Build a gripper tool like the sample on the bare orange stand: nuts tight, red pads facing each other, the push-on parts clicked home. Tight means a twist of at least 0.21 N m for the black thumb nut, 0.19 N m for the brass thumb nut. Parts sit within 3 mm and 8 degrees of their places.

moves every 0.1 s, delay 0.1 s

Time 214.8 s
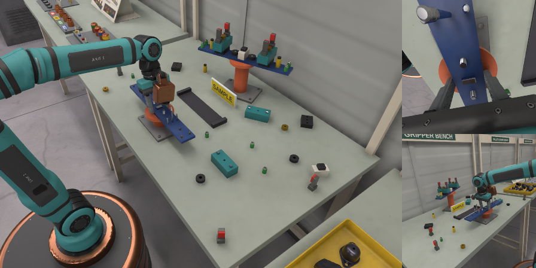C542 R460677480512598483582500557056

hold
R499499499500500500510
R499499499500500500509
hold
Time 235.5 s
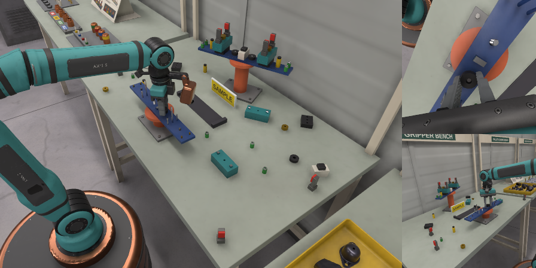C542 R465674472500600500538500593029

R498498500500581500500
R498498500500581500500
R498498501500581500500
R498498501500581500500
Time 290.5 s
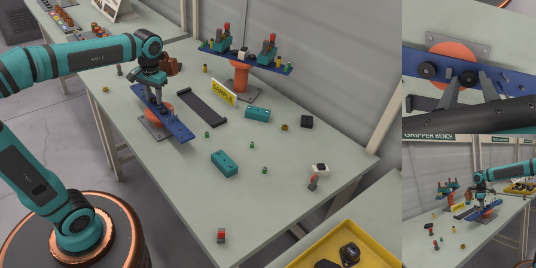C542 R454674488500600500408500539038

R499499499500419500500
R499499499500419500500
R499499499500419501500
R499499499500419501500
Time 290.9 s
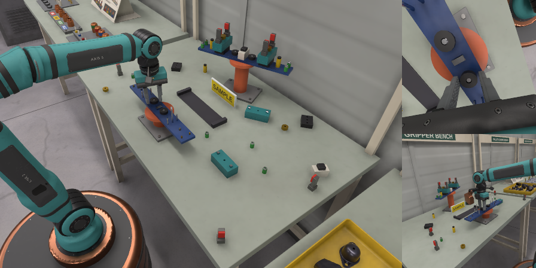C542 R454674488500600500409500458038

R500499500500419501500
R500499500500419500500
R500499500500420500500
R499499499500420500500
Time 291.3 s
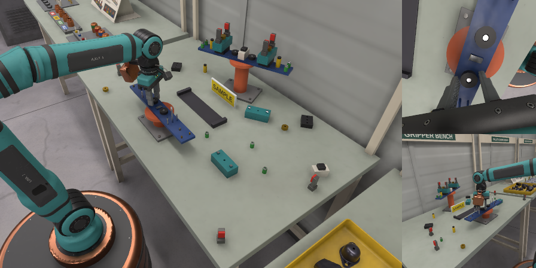C542 R454674488500600500470500405038

R499499499500423500500
R499499499500442500500
R499499500500465500500
hold
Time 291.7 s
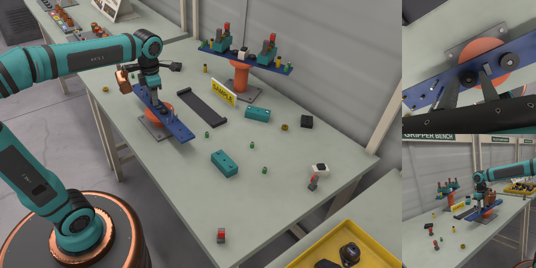C542 R454674488500600500542500409038

R499499500500495500462
hold
hold
hold
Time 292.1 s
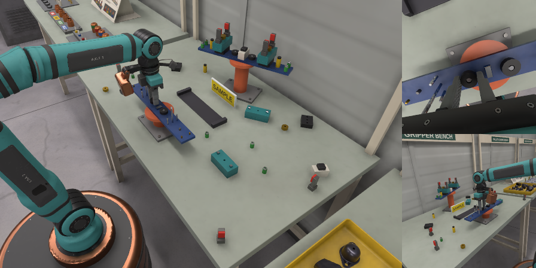C542 R454674488500600500549500413030

R499499499500504500500
R499499499500523500500
R499499499500546500500
R499499499500565500500
R499499499500575500500
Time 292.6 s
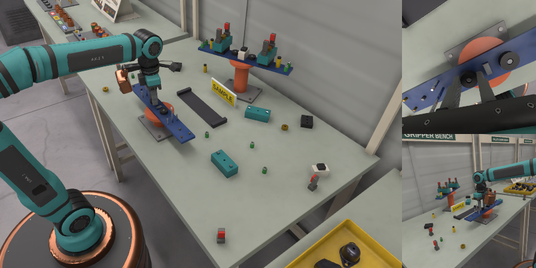C542 R454674488500600500526500404030

R499499499500579500500
R499499499500580500500
R499499499500581500500
R499499499500581500500
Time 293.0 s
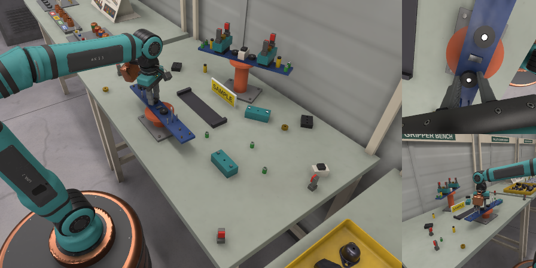C542 R454674488500600500449500414030

R499499499500581500500
R499499499500581500500
R499498499500581500500
R499498499500581500500
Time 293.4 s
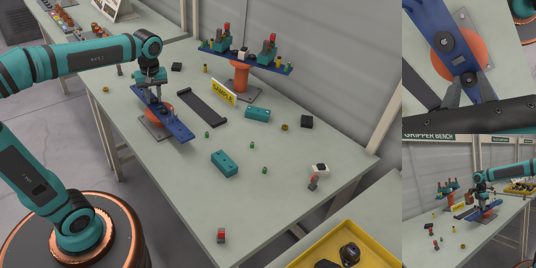C542 R454674488500600500402500480030

R499498499500581500500
R499498499500580500500
R499498499500581500500
R499498499500581500500
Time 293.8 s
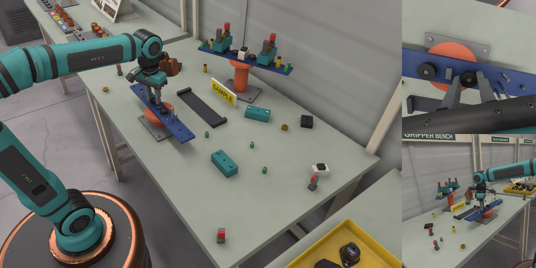C542 R454674488500600500419500559030

R499498499500581500500
R499498499500581500500
R499498499500581500500
R499498499500581500500
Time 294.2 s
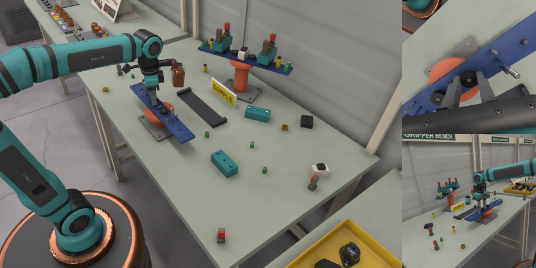C542 R454674488500600500490500599030

R499498499500581500500
R499498499500580500500
R499498499500581500500
R499498499500581500500
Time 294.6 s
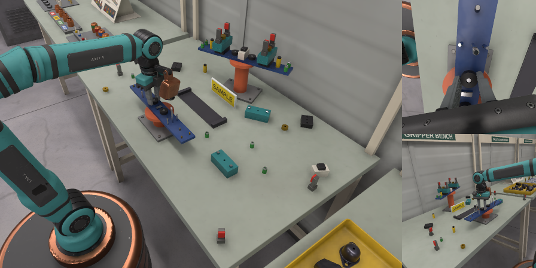C542 R454674488500600500574500567030

R499498499500581500500
R499498499500581500500
R499498499500581500500
R499498499500577500500
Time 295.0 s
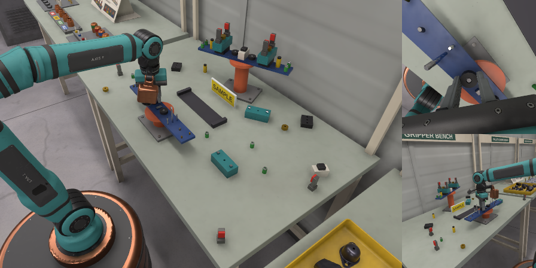C542 R454674488500600500600500501030

R499498499500558500500
hold
hold
hold
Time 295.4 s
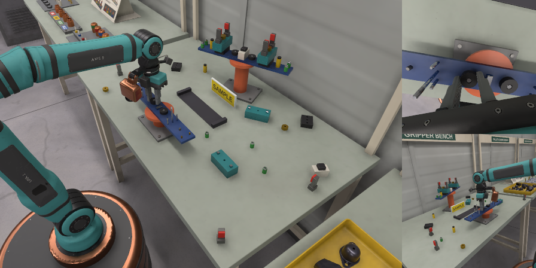C542 R454674488500600500584500445030

hold
hold
R499497499500500499510
R499497499500500499508
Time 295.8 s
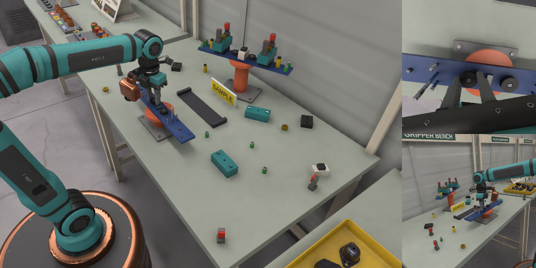C542 R454674488500600500582500443030

hold
R500499500
R500500500500497500500
R500500500500479500500
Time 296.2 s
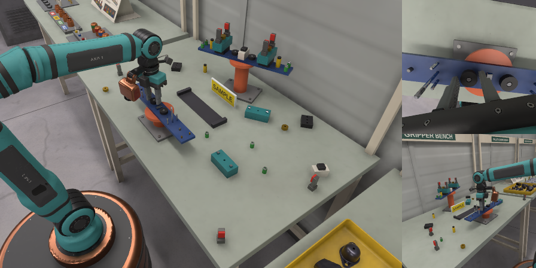C542 R454674488500600500582500443038

R499499500500457500500
R499499499500439500500
R499499499500429500500
R499499499500425500500
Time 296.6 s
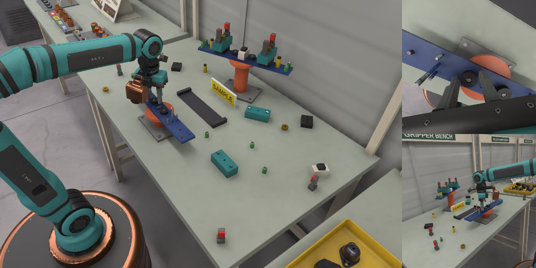C542 R454674488500600500598500480038

R499499500500424500500
R499499500500424500500
R499499500500424500500
R499499499500424500500
